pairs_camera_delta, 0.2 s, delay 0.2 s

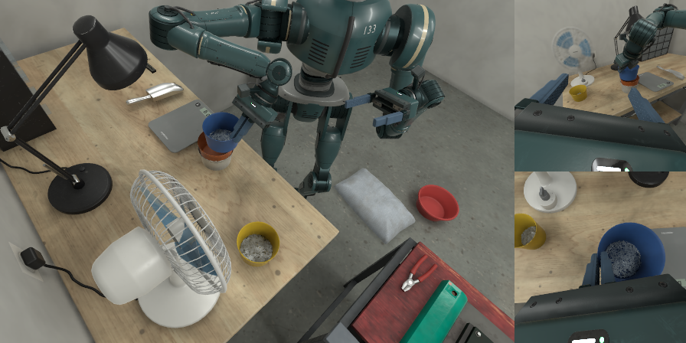R -59 -97 803, -55 73 40, -73 -66 20, 5. L 273 -153 745, -94 27 -21, -33 -54 77, 110. Camera 781, 9 -56 -82

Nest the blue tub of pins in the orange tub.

R: position x=-24 y=-6 z=+2 rotation rx=-0.9 ry=+2.8 rz=+4.6 grip=-5 | L: position x=+0 y=+0 z=+0
